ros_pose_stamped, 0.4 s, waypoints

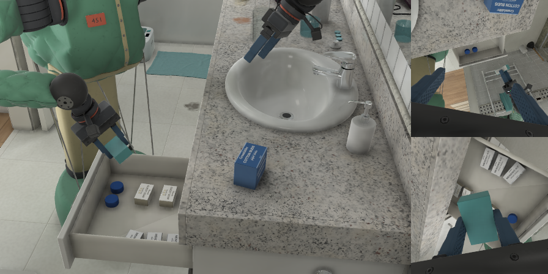R 676 -286 325, 16 42 -89, -5 -90 -43, 43. L 820 66 541, -30 -47 -83, 41 -85 33, 107. Camera 1609 -745 1093, -63 51 -59, 63 78 1
right_pose: {position: {x: 0.6763, y: -0.2860, z: 0.3250}, orientation: {x: -0.972, y: 0.044, z: -0.071, w: 0.219}}
right_gripper: {position: 0.0434}
left_pose: {position: {x: 0.8204, y: 0.0665, z: 0.5412}, orientation: {x: 0.940, y: 0.174, z: -0.202, w: 0.215}}
left_gripper: {position: 0.1070}

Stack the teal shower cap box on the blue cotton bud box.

right_pose: {position: {x: 0.7087, y: -0.2512, z: 0.4098}, orientation: {x: -0.897, y: 0.025, z: -0.135, w: 0.420}}
right_gripper: {position: 0.0338}
left_pose: {position: {x: 0.8325, y: 0.0264, z: 0.5619}, orientation: {x: 0.882, y: 0.241, z: -0.276, w: 0.297}}
left_gripper: {position: 0.1040}
